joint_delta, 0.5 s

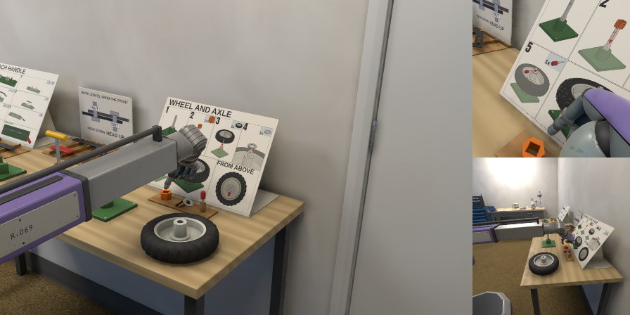R joints 51 93 264 35 -66 -20, 666 -547 871, 21 36 -91, 87 -50 0, 22, tips 15 19 122, 16 77 123, 6 36 86, -9 31 78, -18 32 70. Torso joints 514. Base. Camera -730 -297 1473, 89 -29 -34, -29 -95 4

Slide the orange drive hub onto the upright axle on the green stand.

R498497501497505506504t499498501i499501500m500500500r500500500l501500501
